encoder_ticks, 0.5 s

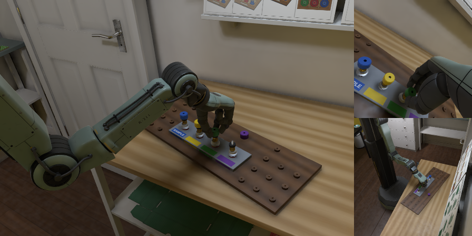R joints 9 9 103 8 -76 -13, 627 -39 890, 0 0 -100, 100 7 0, 18, tips 19 37 148, 31 74 150, 8 74 149, -13 50 68. Torso joints 706. Base. Camera 142 -632 1473, 43 70 -57, 80 -58 -12
2152,2152,3221,2142,1180,1905,18,19,37,148,31,74,150,8,74,149,-13,50,68,706,0,0,2048

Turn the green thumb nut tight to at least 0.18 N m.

2033,2155,3216,1823,1130,2411,4,21,54,143,29,66,147,7,67,146,-13,52,67,706,0,0,2048
